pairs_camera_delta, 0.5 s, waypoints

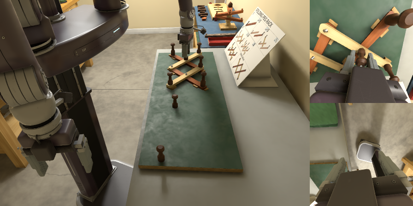R -202 144 497, 7 79 61, -100 8 1, 94. L 175 -279 1237, 6 79 61, 42 -58 70, 35. Base. Camera 633, -7 -79 -61

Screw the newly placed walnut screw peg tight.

R: position x=+0 y=+0 z=+0 rotation rx=+0.1 ry=+0.0 rz=+0.0 | L: position x=+0 y=+0 z=+0 rotation rx=+1.7 ry=+20.2 rz=+15.9 grip=-31 | base forward=+0 left=+0 turn_left=+0.0
